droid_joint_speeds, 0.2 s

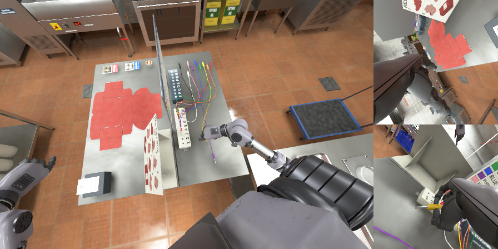R joints -31 31 130 61 -54 -58, 309 -231 108, 25 15 -96, 41 88 24, 1, tips 13 35 107, 22 56 108, 5 45 62, -12 43 56, -28 40 51. L joints 3 55 123 49 -59 -72, 545 431 353, 76 41 -49, -28 90 33, 71, tips 15 12 123, 26 -104 124, 5 -44 74, -11 -40 66, -27 -37 59. Torso joints 559. Base. Head -34 69. Camera 206 -31 843, 30 -20 -93, -57 -82 0

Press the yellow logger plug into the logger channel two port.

[0.09, -0.69, 0.02, -0.15, 0.04, -1.09, 1.00, 0.000, 0.000, 0.000, 0.000, 0.000, 0.000, 0.000, 0.000, 0.000, -0.001, 0.006, 0.000, 0.000, 0.000, 0.000, -0.01, 0.02, 0.00, 0.00, 0.01, 0.01, 0.25, 0.000, 0.000, 0.000, 0.000, 0.000, 0.000, 0.000, 0.000, 0.000, 0.000, 0.000, 0.000, 0.000, 0.000, 0.000, 0.000, 0.000, 0.000, 0.00, 0.00, 0.00]
